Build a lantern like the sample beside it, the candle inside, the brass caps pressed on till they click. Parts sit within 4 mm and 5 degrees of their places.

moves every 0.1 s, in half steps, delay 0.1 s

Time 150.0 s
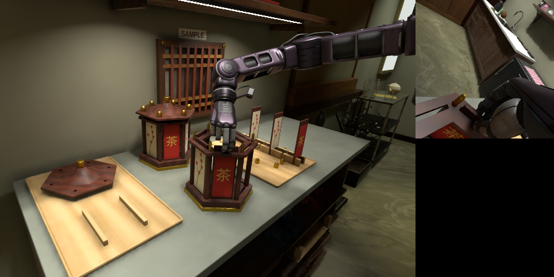C522 R516566394499600496502496400000t513533604i520546605m505547605r491536547l482536543e574506439

Rt500498500i500502500m500502500
Rt500496500i500504500m500504500
Rt500494500i500506500m500506500r500500501l500500501
Rt500493500r500497503l500498504
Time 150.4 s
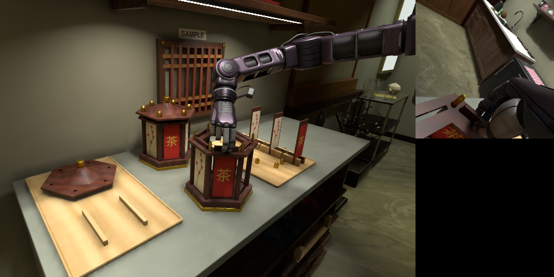C522 R516566394499600496502496400005t513531604i520548605m506549605r491536547l482536543e574506439

Rt500493500i500502500m500502500r500498505l500499503
Rr500499503l501498504
R502492497r500500502l500500502
R502478497r500500502
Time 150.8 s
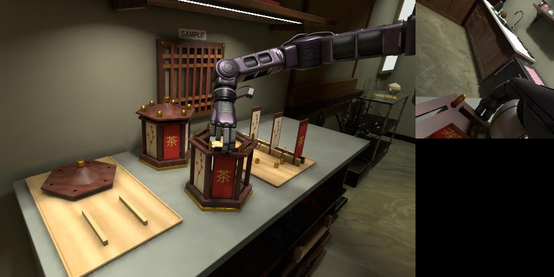C522 R516566394499600496502496400016t513525604i520553605m506553605r491534551l481534546e574506439

R501466498t500501500l500500501
R503462500500502500500t500502500r500500502l501500501
R505466506502506501500t500498500i500504500m500504500r500500502
R508476519500514500500l500500501e515476529
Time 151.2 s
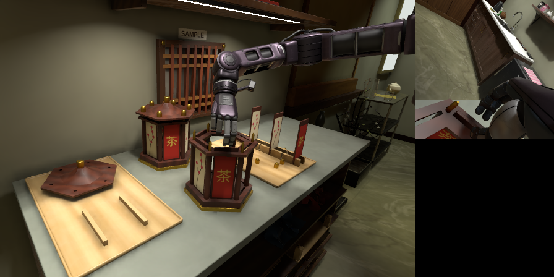C522 R516560394499600496502496400016t513524604i520552605m506553605r491534553l481534548e574503441

R512484534500522500500r500500502
R519488547500530500500t500499500
R523490555500534500500
R524490561500536500500
